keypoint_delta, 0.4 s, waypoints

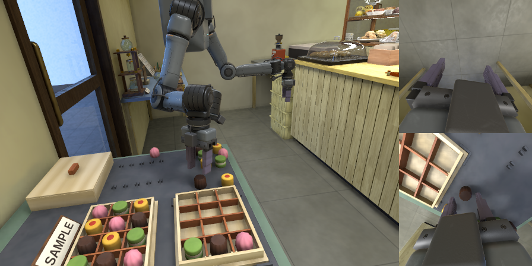R -32 372 621, -7 99 -10, -79 0 62, 48. L 520 430 1488, 0 100 0, -14 0 -99, 94. Base. Camera 1369, -3 39 92, 100 8 0

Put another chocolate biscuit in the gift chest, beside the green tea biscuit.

R501534500497501503503501496 L500500500 B500500500
